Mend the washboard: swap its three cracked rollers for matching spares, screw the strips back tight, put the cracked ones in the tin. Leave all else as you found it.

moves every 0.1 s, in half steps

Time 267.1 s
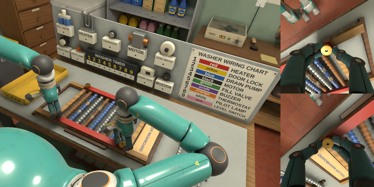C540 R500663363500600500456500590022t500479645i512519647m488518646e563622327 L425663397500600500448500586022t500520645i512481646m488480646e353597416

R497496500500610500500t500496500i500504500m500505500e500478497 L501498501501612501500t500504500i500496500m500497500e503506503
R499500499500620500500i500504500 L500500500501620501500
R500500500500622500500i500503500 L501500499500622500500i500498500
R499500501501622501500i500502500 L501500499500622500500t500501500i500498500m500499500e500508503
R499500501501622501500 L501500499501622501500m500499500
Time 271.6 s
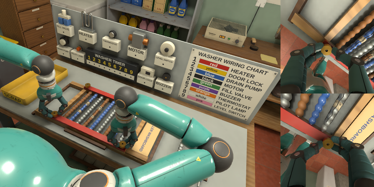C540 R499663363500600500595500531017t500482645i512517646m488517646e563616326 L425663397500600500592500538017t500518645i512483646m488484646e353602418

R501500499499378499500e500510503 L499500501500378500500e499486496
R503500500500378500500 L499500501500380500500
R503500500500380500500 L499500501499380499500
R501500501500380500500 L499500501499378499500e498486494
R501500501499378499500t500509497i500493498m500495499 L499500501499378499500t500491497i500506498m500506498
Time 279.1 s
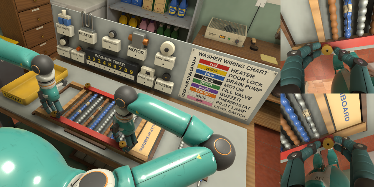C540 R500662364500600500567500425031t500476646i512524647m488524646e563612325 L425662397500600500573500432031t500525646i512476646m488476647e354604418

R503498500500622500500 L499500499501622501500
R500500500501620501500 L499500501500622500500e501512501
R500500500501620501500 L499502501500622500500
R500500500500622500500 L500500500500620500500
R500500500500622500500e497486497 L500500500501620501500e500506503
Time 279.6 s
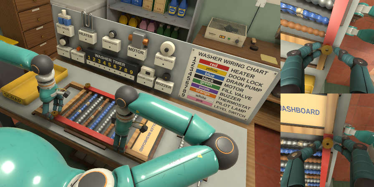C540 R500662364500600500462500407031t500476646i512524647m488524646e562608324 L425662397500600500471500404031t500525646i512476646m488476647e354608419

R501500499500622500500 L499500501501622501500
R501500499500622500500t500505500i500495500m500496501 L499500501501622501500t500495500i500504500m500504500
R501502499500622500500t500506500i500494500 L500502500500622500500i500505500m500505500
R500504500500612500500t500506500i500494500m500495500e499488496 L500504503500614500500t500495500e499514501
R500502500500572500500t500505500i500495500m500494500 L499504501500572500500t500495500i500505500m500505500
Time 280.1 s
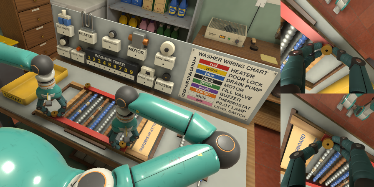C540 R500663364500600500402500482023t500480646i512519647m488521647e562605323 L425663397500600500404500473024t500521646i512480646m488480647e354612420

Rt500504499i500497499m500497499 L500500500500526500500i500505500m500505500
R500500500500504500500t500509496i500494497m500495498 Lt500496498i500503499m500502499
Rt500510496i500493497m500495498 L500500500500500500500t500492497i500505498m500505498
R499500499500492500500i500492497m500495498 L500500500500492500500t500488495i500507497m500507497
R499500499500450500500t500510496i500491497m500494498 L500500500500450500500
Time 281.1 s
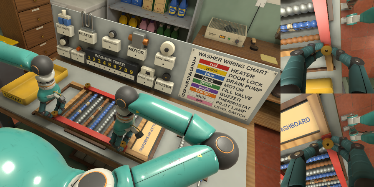C540 R500663364500600500445500417018t500482645i512518647m488516646e562608323 L425663397500600500453500412017t500518645i512483646m488483646e354609419

R499500499499378499500t500510496i500491497 L503498500500378500500
R499500499500378500500 L501500501500378500500e497486497
R499500499500378500500t500510496 L501500501500378500500
R500500500499378499500e501510504 L501498501500378500500
R500500500499378499500i500492497 L503498503499378499500
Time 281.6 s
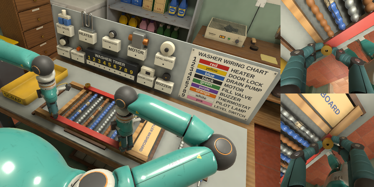C540 R500663364500600500551500414018t500482646i512518647m488516646e563611325 L425663397500600500558500419017t500518645i512483646m488484646e354606419

R500500500500378500500t500511496i500491497m500494498 L501498504499378499500e498484494
R500500500499380501500t500510496i500492497m500495498 L500498503500378500500
R500500500499380499500 L500500503500378500500
R500500500500378500500e501512501 L500500503500378500500
R501498499500378500500i500491497 L498498504500378500500e498482494
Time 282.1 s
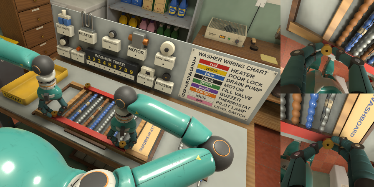C540 R499663364500600500600500507018t500482645i512518646m488517646e563614326 L426663397500600500599500516017t500518645i512483646m488484646e354603418

R501500499500378500500t500512496i500490497m500493498 L498498504500378500500
R500500500499378499500t500511496i500492497m500495498 L497500503500378500500
R500500500499378499500t500512496i500491497m500494498 L499500501499378499500
R503500500500378500500t500510496m500495498e500510500 L499498501499378499500e496486496
R503500500500378500500 L497500500500378500500
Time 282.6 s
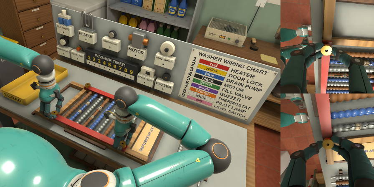C540 R500663363500600500537500593018t500482645i512518646m488516646e563618326 L425663398501600500528500596017t500518645i512483646m488484646e353599417

R501500501500380500500t500512496m500494498 L497500500500378500500
R501500501499378499500t500513495i500490497m500493498 L497500500499378499500e495488494
R501498501499386499500t500514495i500489497e498508504 L497498500499386499500
R500494500500428500500 L499494499499428501500
R500492500500474500500i500489496m500492497 L500492500499474501500
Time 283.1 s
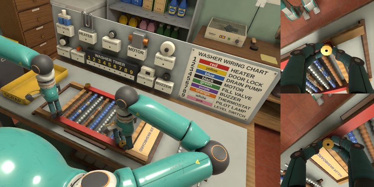C540 R500662363500600500444500583017t500483645i512518647m488517646e563621327 L425662398500600500437500577017t500518645i512483646m488484646e353596416

R500494500t500511496i500490497m500493498 L500494500
Rt500509497i500491497m500494498
R500498500500500500500
hold
R500500500
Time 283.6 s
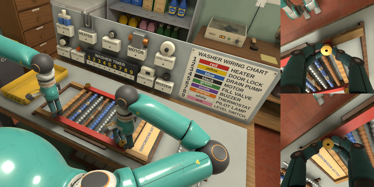C540 R500661363500600500443500582018t500482646i512518647m488517646e563620327 L425661398500600500435500576017t500518645i512483646m488484646e353596416

hold
R500496500500502500500 L500496500
R501480501500510500500 L500480503500502500500
R505462509500524500500 L504464510500508500500
R515464529500558500500e499460499 L513464539501528499500
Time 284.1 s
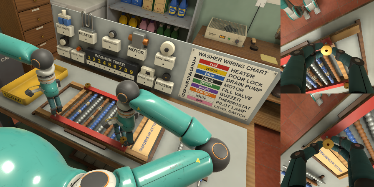C540 R501657364500600500450500586018t500482646i512518647m488517646e562618327 L425658399500600500437500578017t500518645i512483646m488484646e353595415

R527478548500592500500e497458497 L525474574500548500500
R533488559500606500500t500510496e497478503 L537486601500562500500
R535494560500608500500t500511496i500490497m500493498e497486505 L543494617501570499500
R535500560500610500500t500513495i500489496m500492497 L542502623501572501500
R533498561503610500500i500488495 L542498623503574500500
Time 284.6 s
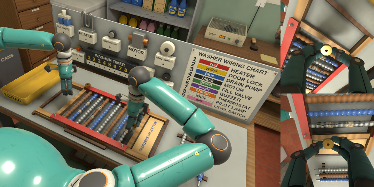C540 R510654381500600499549501587017t500483645i512518647m488517646e561612329 L435654428500600499494501600017t500518645i512483646m488484646e360599419

R535500560501610499500 L544500622503574500500e558516518
R535500560501610499500 L544502624503574500500e567514515
R535500560501610499500 L542502623503574500500e577518514
R533500559501610499500 L540506617503572500500e584518511
R533500559501610499500 L535520600503564500500
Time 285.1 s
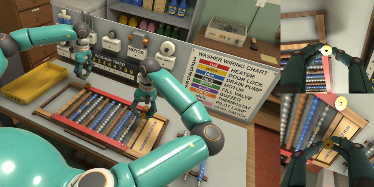C540 R519654397500600499600500504017t500483646i512517646m488516646e558611335 L446655460500600499557501582017t500518645i512483646m488484646e379604423

R532500560501608499500 L529536578503554500500
R533498561501608499500 L520550552504546499500
R535500560501610499500 L510558529503538500500
R533502559501610499500 L505552512503524500500
R532500560501610499500 L503540503
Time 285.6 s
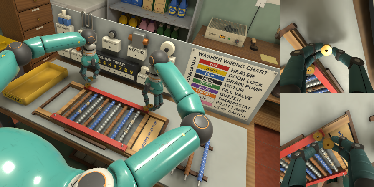C540 R528654413500600499557500418017t500483646i512517646m488516646e553611343 L449668469500600500581500559017t500518645i512483646m488484646e391611424

R532502560501610499500 L500534500
R533508559501610499500e468494536 L499532499
R531520556501610499500 L500520500
R528532550501610499500
R521548535500606500500
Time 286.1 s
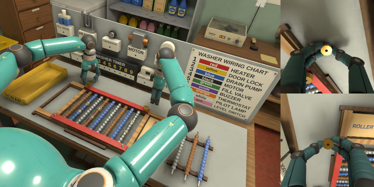C540 R536658427500600500469500405017t500483646i512517646m488516646e544612354 L449673469500600500581500559017t500518645i512483646m488484646e390614424

R511554522500596500500 Lm500507498
R505550509500562497500
R503540503501524499500
R500536500
R500532500
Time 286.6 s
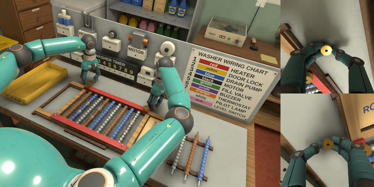C540 R538671430500600500429500429017t500483646i512517646m488516646e543618356 L449673469500600500581500559017t500517645i512483646m488483646e390614424

R499520499
R497508500500500500500
hold
hold
R499504499t500507498i500494499m500496499 Lt500494498i500505498m500504499
Rt500499500i500499500m500499500 L500498500t500501500i500501500m500501500
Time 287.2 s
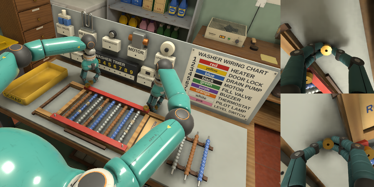C540 R538672430500600501429501429018t500483645i512518647m488517646e543619355 L449673469500600500581500559018t500518645i512482646m488483646e390614424

Rt500498500i500501500m500501500 Lt500502500i500499500m500499500
R500500500t500497500i500503500m500503500 L501494501t500502500i500497500m500497500
R500482500t500496500i500504500m500504500 L501478501t500503500i500496500m500496500
R500460500500504500500t500492500i500508500m500508500 L500460500499504499500t500507500i500493500m500492500
R497444497500526500500t500493500 L499454499500528500500m500494500
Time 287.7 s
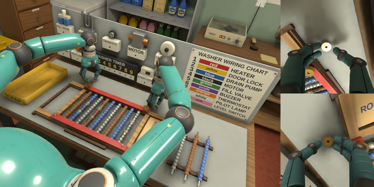C540 R538667430500600500427500432030t500476645i512524647m488523647e543617355 L449667469500600500583500557030t500524646i512477647m488477646e390612424

R493446493500554500500i500504500 L500460497500556500500
R484452485500578500500i500501500 L500470494500584500500m500498500
R473462476499594499500 L499474490501600501500
R462472467499602499500 L498478486501606501500
R460482461500604500500e522472470 L500480482500606500500
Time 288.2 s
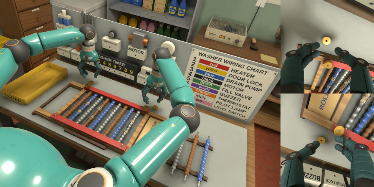C540 R532657424500600500400500494036t500473645i512526647m488526647e545611352 L449660467500600500599500487036t500527645i512474647m488474646e389609424

R460490461500602500500e519470473 L499484477500608500500
R462494464500594500500e516478475 L500488476500610500500
R474500477500562500500 L499492474501612501500
L499492474500612500500
R500500500499504501500 L497494473500610500500
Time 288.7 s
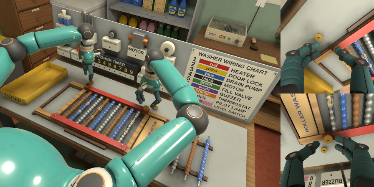C540 R525656417501600500417500556036t500473645i512526647m488526647e549606347 L449657460500600500532500405036t500527645i512474647m488474647e385608424

L499496472500610500500
R500500500 L500496473500610500500e486496499
L500498473500610500500
L500498473501610501500
L499500474501606501500
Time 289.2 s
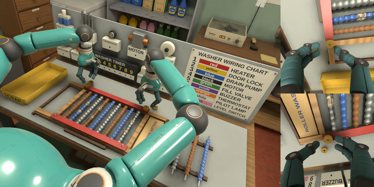C540 R525656417500600500417500556036t500473645i512526647m488526647e548606347 L449656453500600500444500417036t500527645i512474647m488474647e381608424

L498500483500570500500
hold
hold
hold
R500514500500510500500 L499516499500492500500
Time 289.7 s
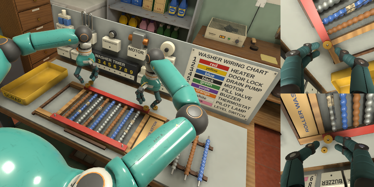C540 R525656417500600500417500556036t500473645i512526647m488526647e548606347 L449656451500600500422500437036t500527645i512474647m488474647e380609424

R500528503500518500500 L497530500500486500500
R500536503500514500500 L497536500
R499530501500506500500t500504500i500496500m500496500 L500532500500496500500t500496500i500504500m500504500
R500520500t500511500i500489500m500489500 L500522500t500489500i500511500m500511500
Rt500504499i500497499m500497499 Lt500496499i500503499m500503499
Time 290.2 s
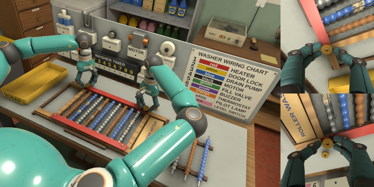C540 R525663418500600500422500563024t500479645i512520647m488520647e549609348 L448664451500600500426500433024t500521646i512480647m488480647e379612425

Rt500502500i500498500m500498500 Lt500498500i500502500m500502500
Rt500501500i500499500m500499500 L500500500t500499500i500501500m500501500
Rt500507499i500495499m500495499 Lt500493498i500505499m500505499
Rt500511497i500491498m500491498 Lt500489497i500509498m500509498
Rt500499500i500499500m500500501 Lt500501500i500500501m500501500
R500500500t500504498i500498499m500497499 Lt500496499i500503499m500501500
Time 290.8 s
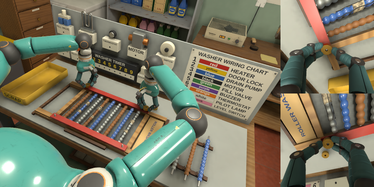C540 R525663418500600500422500563020t500481645i512517646m488519647e549609348 L448664451500600500426500433019t500519645i512482646m488483646e379612425

R500500500500492500500t500509497i500495498m500493498 L500500500500492500500t500492497i500506498m500504499
R500500500500450500500t500513495i500492497m500490496 L500500500500450500500
R500500500500406500500t500512496m500491497 L500500500499406499500t500491497i500506498m500505498
R499500501500384500500i500492498m500490497 L501500501499384499500i500507498m500505498e501488499
R499500501500378500500 L501500501500380500500
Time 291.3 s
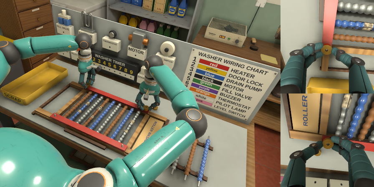C540 R525663418500600500401500511018t500482645i512517646m488518646e549610348 L448664451500600500474500403018t500518645i512482646m488484646e379611425

R499500501499378501500 L501500501500378500500t500490497i500507498m500505499
R499500501499378501500m500491497 L501500501499378499500t500488496i500508498m500506499
R499500501500378500500 L501500501499378499500t500487495i500508497m500507498
R499500499500378500500 L501500501500378500500
R499500499500378500500 L500500503499378501500
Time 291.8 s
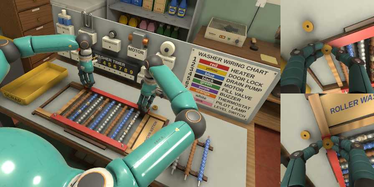C540 R525663418500600500447500416018t500482645i512516646m488517646e549612348 L449664451500600500575500434017t500518645i512483646m488484646e379610424

R497500500499378501500 L500500503499378499500e501488499
R499500499499378501500 L500500503499378499500
R499500499500378500500 L498500504500380500500
R499500499500378500500 L498500504500380500500
R499500499499378501500 L498500504500378500500
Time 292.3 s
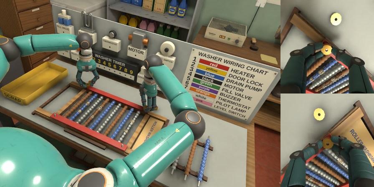C540 R524663418500600500553500415018t500482645i512516646m488517646e549614349 L449664451500600500593500538017t500518645i512483646m488484646e380608424

R499500499499378501500e500498500 L497500503499378499500
R500500497500378500500 L497500503499378499500
R500500497500378500500 L496500501499378501500e500486497
R500500497500378500500 L496500501499378501500
R500500497500380500500 L496500501500378500500
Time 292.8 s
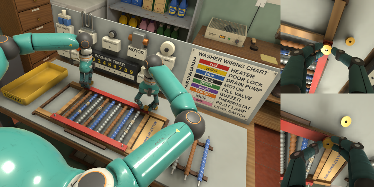C540 R524663418500600500599500510018t500482645i512516646m488517646e549614348 L449664452500600500506500600017t500518645i512483646m488484646e380606424

R501500499499380501500 L497500500500378500500
R501500499499378501500 L497500500499378499500
R501500499500378500500t500509497i500494498m500494498 L497500500499378499500t500491497i500507498m500506498
R501500499500378500500t500503499i500498499m500498499 L499500499497378500500t500497499i500502499m500502499
R501500499499394501500t500499500i500501500m500501500 L499500499499394501500t500501500i500499500m500499500
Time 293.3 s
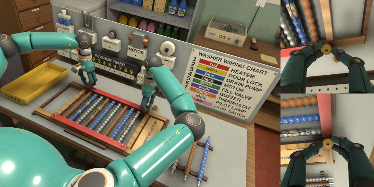C540 R524663417501600500535500594019t500482645i512517646m488518646e549615348 L448663452500600500413500549018t500518645i512482646m488483646e379604423

R500498500499476501500t500498500i500502500m500502500 L499498499500478500500t500502500i500498500m500498500
R500498500500566500500t500497500i500503500m500503500 L500496500500568500500t500503500i500497500m500497500e497498500
R499498501501612499500t500496500i500504500m500504500 L500498500500612500500t500504500i500496500m500496500
R499498501501622499500t500496500i500505500e500490497 L501498499501620501500i500497500
R499498501500622500500t500497500 L501500501503622500500m500497500
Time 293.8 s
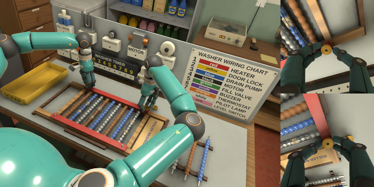C540 R524662418500600500573500568028t500477645i512522646m488522646e549615348 L448663451500600500445500584027t500522645i512478646m488479646e379605423

R500500500500622500500t500498500 L501500501500622500500t500502500
R500502500500620500500m500501500 L500502500500622500500i500499500
R500500503501622499500 L503500500501622499500m500499500
R500500503500622500500 L501500499503622500500t500501500
R500500500500622500500 L501500499501622501500
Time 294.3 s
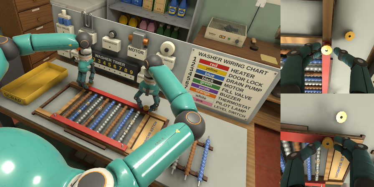C540 R524662418500600500593500464032t500475645i512524646m488524647e549614348 L449663452500600500551500586031t500524645i512476646m488477646e379608424

R500500500499622499500e500492500 L501500499501622501500e503500497
R501500501499622499500 L501502499500622500500
R501500501500620500500 L500500500500622500500
R500500500501620499500 L500498500501620499500
R501500499501622499500 L500500497503620500500
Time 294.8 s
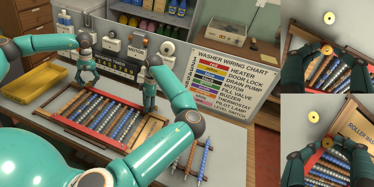C540 R524662418500600500509500400032t500475645i512524646m488524647e549613348 L449663451500600500600500492031t500525645i512476646m488476646e380609424

R503500500500622500500 L499500499501622501500
R503500500500622500500e500492497 L499500499501622501500
R501500499500622500500 L500500500500622500500
R500500500500622500500 L500502500500622500500
R500502500500622500500 L499502499500622500500
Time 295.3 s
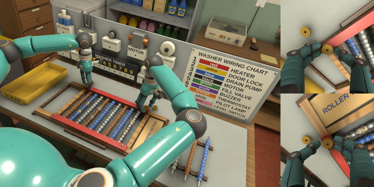C540 R525662418500600500414500449032t500475645i512524646m488524647e549611348 L449663451500600500536500407031t500525645i512476646m488476646e380611424

R500500500499620499500 L499500499500622500500e497500500
R500498497500620500500t500504500i500496500m500496500e500486497 L499500501501620501500t500497500i500504500m500504500
R500500497500622500500i500495500m500495500 L499502501503620500500t500496500
R500502497500614500500t500504500m500495500 L499502501501614499500t500496500i500504500m500504500
R497504500500572500500t500504500i500495500m500495500 L499504501500572500500t500496500i500504500m500504500
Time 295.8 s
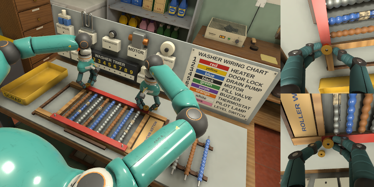C540 R525663417500600500415500553024t500479645i512520646m488520647e549609347 L448664451500600500434500425024t500521645i512480646m488480646e379612425

R499502501500528500500t500504500i500495500m500495500 L500500500500528500500t500496500i500504500m500504500
Rt500501500i500499500m500499500 Lt500498500i500504500m500504500
Rt500506497i500497498m500496498 L500500500t500497499i500503499m500502499
R500502500500490500500t500511496i500493497m500492497 L500500500500490500500t500492497i500506498m500505498
R500500500500450500500t500513495i500492497m500491496 L500500500499450501500t500488495i500510496m500508497
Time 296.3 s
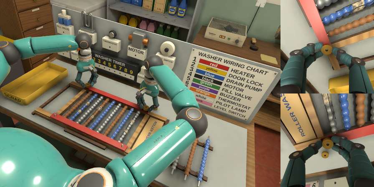C540 R525663417500600500421500561020t500481645i512517646m488517646e549609347 L448664451500600500427500432020t500519645i512482647m488483646e379612425

R500500500500406500500i500492498m500491497 L501500499499406501500
R501500501500382500500 L501500499500384500500t500488496i500510497m500508498
R500500503500378500500 L503500500500378500500e497490497
R499500501500378500500i500491497 L501500501499378499500
R499500501499378501500 L501500501499378499500
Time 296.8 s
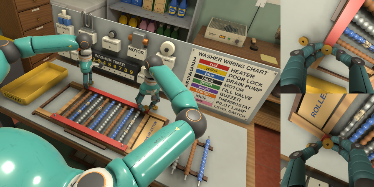C540 R525663418500600500403500477019t500481645i512517646m488517646e549611348 L449664451500600500506500400018t500519645i512483646m488484646e379611424

R499500501499378501500 L501500501499378499500
R499500501500378500500 L501500501500378500500
R497500500500378500500 L503500503500378500500
R499500499500378500500 L501500504500378500500e501492499
R499500499499378501500 L501500504499378499500
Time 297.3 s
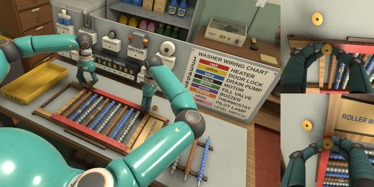C540 R524663418500600500489500401019t500481645i512517646m488517646e549613348 L449664451500600500596500472018t500519645i512483646m488484646e380610424

R499500499499378501500e500500500 L498500504500378500500
R499500499499378501500 L498500504500376500500
R499500499500378500500 L498500504500376500500
R499500499500378500500 L498500504499378499500e499492499
R500500497499378501500 L496500504499378499500
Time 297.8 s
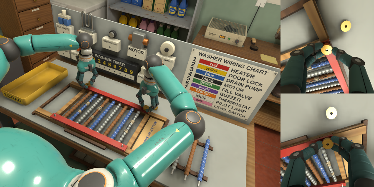C540 R524663418500600500585500447019t500481645i512517646m488516646e549613349 L449664451500600500567500574018t500519645i512482646m488484646e380608424

R500500497499378501500 L496500504500378500500
R500500497500378500500 L497500503499378501500
R500500497500378500500 L496500501499378501500e500486497
R500500497500378500500 L496500501500378500500
R501500499499378501500 L494500500500378500500
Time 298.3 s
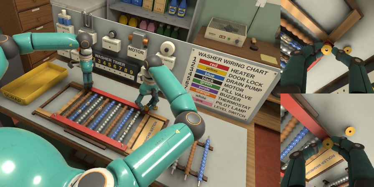C540 R524663418500600500590500543019t500481645i512517646m488517646e549615348 L449663452500600500473500596018t500518645i512482646m488484646e380605423

R501500499499380501500t500509497i500494498m500494498 L494500500499378499500t500491497i500507498m500506498
R501500499500378500500t500503499i500498499m500498499 L496500498499378499500t500497499i500503499m500502499
R501500499500394500500t500499500i500501500m500501500 L496500498499394501500t500501500i500499500m500499500
R501498499500478500500t500498500i500502500m500502500 L499498499499476501500t500502500i500498500m500498500
R500496500500566500500t500496500i500502500m500503500e499490501 L500498500500566500500t500503500i500497500m500497500
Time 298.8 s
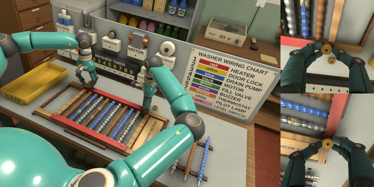C540 R524663417500600500519500598022t500480645i512519646m488518646e549616348 L448663451500600500406500535022t500520645i512480647m488482647e379604423

R497496500500612500500t500496500i500503500m500504500 L500498500500612500500t500504500i500496500m500496500
R497498500500622500500 L500498500501622501500t500504500m500495500
R499502501500622500500t500499500m500503500 L501500501501622501500m500496500e500504500
R500500503500620500500i500502500 L501500501501622499500
R500500503501620499500t500499500 L501500501501620499500
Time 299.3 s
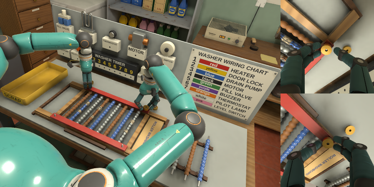C540 R524662418500600500595500531029t500476645i512522646m488523646e549614348 L449663452500600500487500599031t500525645i512476647m488476647e379606424

R500500503501622499500m500501500 L500500500501620501500
R500500500500622500500 L501500499501622501500
R501500501500622500500e500492497 L501502499500622500500
R501500501499622499500 L501500499500622500500e500502500
R501498501499622499500 L501500499503622500500
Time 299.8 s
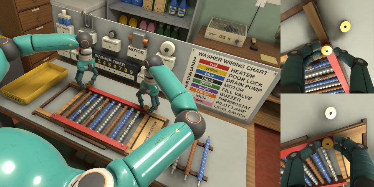C540 R524662418500600500569500428031t500475645i512524646m488523646e549613348 L449663452500600499583500556031t500525645i512476647m488476647e380608424

R500500500500622500500 L501500499503622500500
R501502499500622500500 L499502499500622500500
R501500499500620500500 L500500497500622500500
R503500500501620499500 L499500499501622501500
R501500499500622497500e499490499 L500500500501622501500e500500500
